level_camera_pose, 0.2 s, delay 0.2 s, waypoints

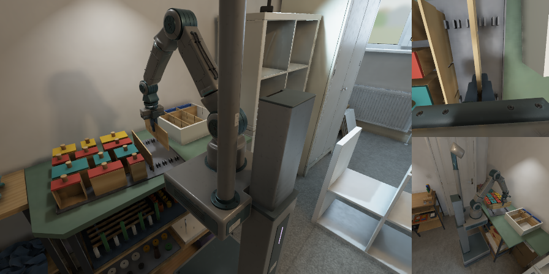R -278 474 976, 0 100 0, 82 0 57, 5. Base. Camera 617, -1 48 88, 100 2 0
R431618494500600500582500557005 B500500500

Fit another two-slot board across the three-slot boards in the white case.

R438610514500600500555500584000 B500500499
